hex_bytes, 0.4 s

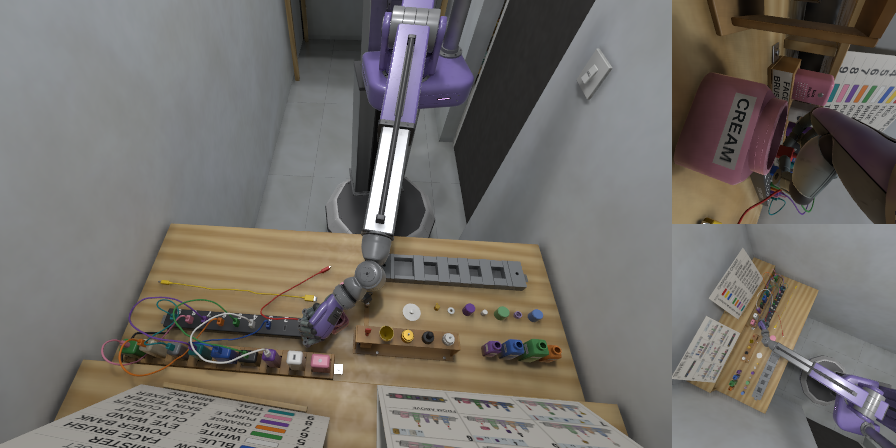R -111 846 245, -85 51 12, -17 -5 -98, 0, tips 15 35 104, 19 61 104, 7 32 70, -8 29 64, -17 31 56. Base. Camera 891, -2 83 55, 100 2 0

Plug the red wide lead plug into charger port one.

7EF80981E84B993790FFF800800800800800800800800800800800800800800800800800800
